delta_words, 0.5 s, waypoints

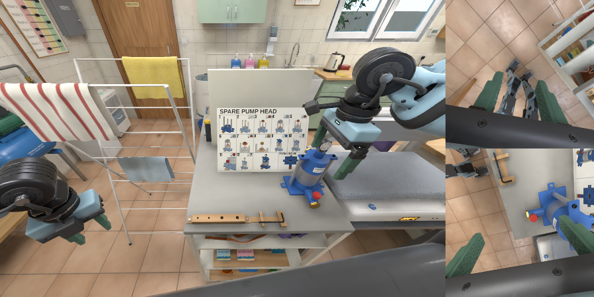R 276 277 294, 0 100 0, 0 0 100, 110. L -338 425 166, 1 100 1, 80 -1 60, 48. Base. Head -8 40. Camera 566, 0 64 77, 100 0 0

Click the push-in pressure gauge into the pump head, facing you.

done
